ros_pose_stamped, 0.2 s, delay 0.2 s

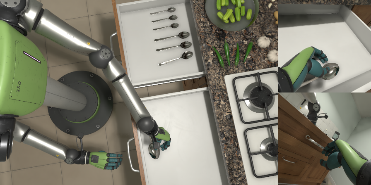R 394 -312 16, 77 -4 -64, 63 -4 77, 19, tips 15 30 124, 21 64 125, 4 64 125, -12 65 122, -28 67 109. L 595 -263 26, -14 -64 -75, -93 -17 32, 20, tips 15 -29 124, 24 -64 125, 6 -65 126, -10 -40 66, -22 -39 60. Camera 492 -144 1196, -1 13 -99, 100 4 0
right_pose: {position: {x: 0.3938, y: -0.3120, z: 0.0164}, orientation: {x: 0.657, y: 0.621, z: 0.295, w: 0.309}}
right_gripper: {position: 0.0195}
right_thumb: {thumb_x: 0.0148, thumb_y: 0.0297, thumb_z: 0.1241}
right_index: {index_x: 0.0211, index_y: 0.0644, index_z: 0.1253}
right_middle: {middle_x: 0.0040, middle_y: 0.0639, middle_z: 0.1249}
right_ring: {ring_x: -0.0125, ring_y: 0.0652, ring_z: 0.1218}
right_little: {little_x: -0.0278, little_y: 0.0668, little_z: 0.1095}
left_pose: {position: {x: 0.5948, y: -0.2630, z: 0.0262}, orientation: {x: 0.752, y: -0.559, z: 0.145, w: 0.318}}
left_gripper: {position: 0.0200}
left_thumb: {thumb_x: 0.0150, thumb_y: -0.0295, thumb_z: 0.1243}
left_index: {index_x: 0.0239, index_y: -0.0643, index_z: 0.1252}
left_middle: {middle_x: 0.0060, middle_y: -0.0646, middle_z: 0.1257}
left_ring: {ring_x: -0.0101, ring_y: -0.0401, ring_z: 0.0658}
left_little: {little_x: -0.0218, little_y: -0.0392, little_z: 0.0599}

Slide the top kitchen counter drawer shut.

right_pose: {position: {x: 0.3938, y: -0.3120, z: 0.0168}, orientation: {x: 0.657, y: 0.621, z: 0.295, w: 0.309}}
right_gripper: {position: 0.0198}
right_thumb: {thumb_x: 0.0149, thumb_y: 0.0294, thumb_z: 0.1242}
right_index: {index_x: 0.0210, index_y: 0.0642, index_z: 0.1253}
right_middle: {middle_x: 0.0041, middle_y: 0.0640, middle_z: 0.1249}
right_ring: {ring_x: -0.0125, ring_y: 0.0651, ring_z: 0.1218}
left_pose: {position: {x: 0.5946, y: -0.2417, z: 0.0843}, orientation: {x: 0.754, y: -0.572, z: 0.162, w: 0.278}}
left_gripper: {position: 0.0205}
left_thumb: {thumb_x: 0.0148, thumb_y: -0.0293, thumb_z: 0.1243}
left_index: {index_x: 0.0238, index_y: -0.0648, index_z: 0.1253}
left_middle: {middle_x: 0.0060, middle_y: -0.0649, middle_z: 0.1263}
left_ring: {ring_x: -0.0101, ring_y: -0.0402, ring_z: 0.0654}
left_little: {little_x: -0.0215, little_y: -0.0392, little_z: 0.0600}
